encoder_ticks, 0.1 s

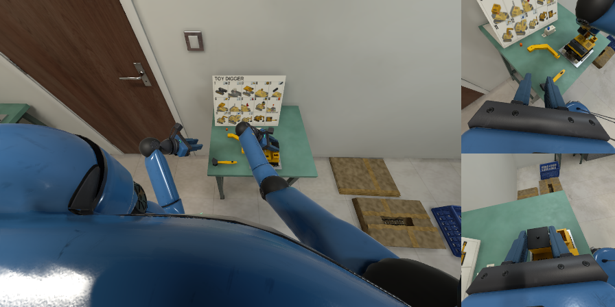R joints -33 35 52 -53 -104 -77, 590 -92 106, 20 -79 -58, -97 -24 0, 43. L joints 37 -8 129 47 -97 125, 440 282 183, 63 -44 -64, -57 -82 0, 29. Torso joints 676. Base. Camera 92 19 805, 48 13 -87, 27 -96 0
1676,2449,2640,1448,869,1177,43,2465,1953,3517,2584,944,3468,29,676,0,0,2048

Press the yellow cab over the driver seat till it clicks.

1677,2445,2645,1447,870,1176,53,2464,1953,3516,2584,945,3469,29,676,0,0,2048
